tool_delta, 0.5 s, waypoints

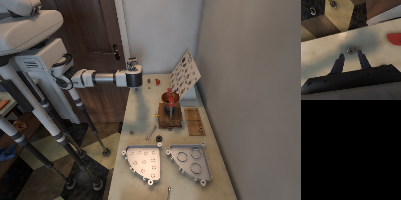R -157 739 1002, 0 100 -1, 1 1 100, 41. Base. Camera 786, -3 67 74, 100 5 0

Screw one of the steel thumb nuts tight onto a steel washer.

R500500532500500500500 B500500500
